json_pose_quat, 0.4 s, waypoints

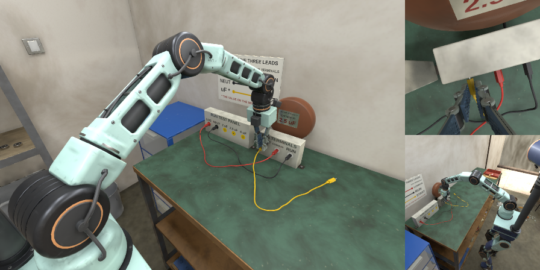R 707 32 73, 14 0 -99, 0 -100 0, 12. Base. Camera 47 -326 558, 58 64 -50, 71 -70 -7
{"arm": {"position": [0.707, 0.032, 0.073], "rotation": [0.001, 0.997, -0.001, 0.072], "gripper": 0.012}, "base": [0.000, 0.000, 0.000]}

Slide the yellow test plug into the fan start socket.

{"arm": {"position": [0.721, 0.032, 0.073], "rotation": [0.004, 0.997, -0.005, 0.076], "gripper": 0.000}}
